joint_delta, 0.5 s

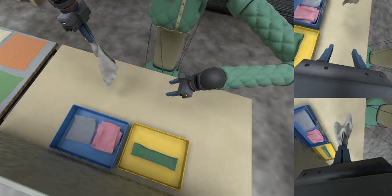R joints 86 61 -63 120 107 -98 -27, 634 -263 427, 0 25 -97, -100 2 0, 3. L joints 75 57 -74 121 103 -63 -29, 654 118 261, -1 -62 -78, -100 -1 2, 59. Torso joints 723. Base. Camera 988 84 847, -39 -9 -92, -31 95 4

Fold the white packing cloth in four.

R529430491492506508561497 L487515516511523523472500 T497 B500500500
